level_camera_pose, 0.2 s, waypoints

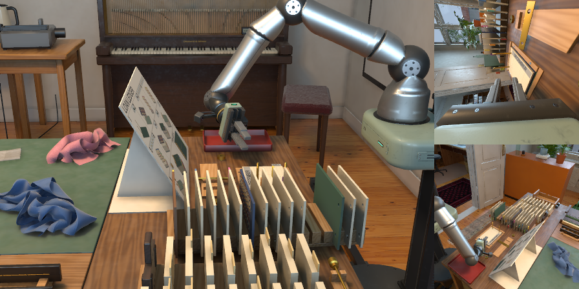R 81 490 1323, 37 29 -88, -18 96 23, 25. Base. Camera 575, 0 35 94, 100 -1 0
R520623581537529412482596523025 B500500500

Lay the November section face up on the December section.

R519617578535531411467592520012
